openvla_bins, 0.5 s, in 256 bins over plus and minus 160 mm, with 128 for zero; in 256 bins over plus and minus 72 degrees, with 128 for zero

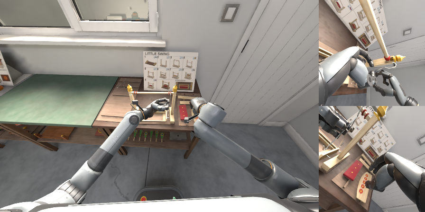R 197 28 600, 17 45 88, -7 -88 47, 34, tips 17 22 123, 26 72 125, 6 72 125, -13 40 67. L 59 -10 587, 98 -6 -19, -14 46 -88, 4, tips 17 -30 108, 25 -57 109, 6 -44 67, -13 -42 60. Base. Camera 1347, 0 -67 -74

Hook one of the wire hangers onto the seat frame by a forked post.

128 128 128 128 128 128 92 128 128 128 128 128 128 128 128 128 128 128 128 127 120 136 134 127 126 0 127 129 129 128 128 128 128 128 128 128 128 128 128 128 128
